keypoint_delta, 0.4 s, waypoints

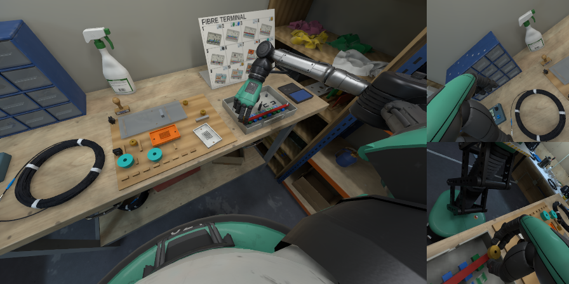R 137 406 409, -1 100 0, -51 -1 -86, 23, tips 15 27 124, 24 65 125, 6 66 125, -10 40 66, -21 39 60. L -462 62 133, 1 100 0, 45 0 -89, 96, tips 15 12 123, 21 -106 124, 4 -106 125, -13 -107 122, -28 -104 102. Base. Head -18 52. Camera 1364, 1 82 57, 100 -2 0

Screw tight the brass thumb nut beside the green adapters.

R499501499512499476492499524t501509498i500495499m500495499r500500498l500500499 L500500500 B500500500
